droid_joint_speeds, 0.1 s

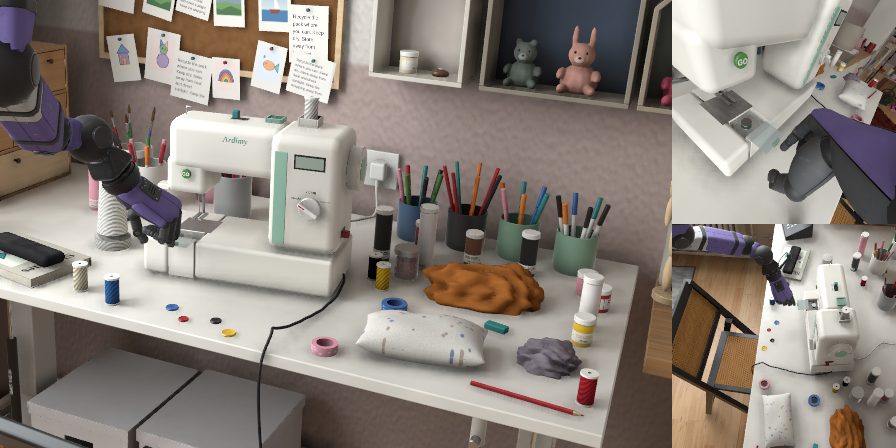R joints -14 -21 88 44 -40 63, 279 -88 895, 32 16 -93, 21 -97 -10, 15, tips 15 24 122, 15 71 123, 7 36 87, -8 31 78, -19 32 70. Torso joints 564. Base. Camera -1121 -622 1455, 93 15 -33, 17 -98 6

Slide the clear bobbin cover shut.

[0.11, 0.13, -0.08, -0.05, -0.01, -0.08, 0.84, 0.000, 0.000, 0.000, 0.000, 0.000, 0.000, 0.000, 0.000, 0.000, 0.000, 0.000, 0.000, 0.000, 0.000, 0.000, 0.000, 0.000, 0.000, 0.00]
